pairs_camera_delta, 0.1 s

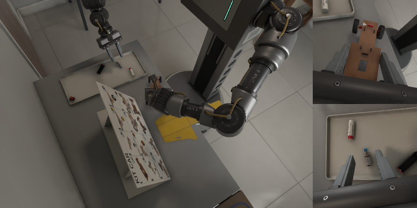R -199 -238 1171, 28 76 59, -79 54 -31, 40. L -3 -73 1124, -7 -31 95, 100 -2 7, 59. Base. Camera 1032, 6 -43 -90

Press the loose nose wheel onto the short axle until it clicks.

R: position x=+0 y=+0 z=+0 | L: position x=-1 y=+5 z=+10 rotation rx=+0.2 ry=+0.0 rz=+1.2 grip=-2 | base forward=+0 left=+0 turn_left=+0.0
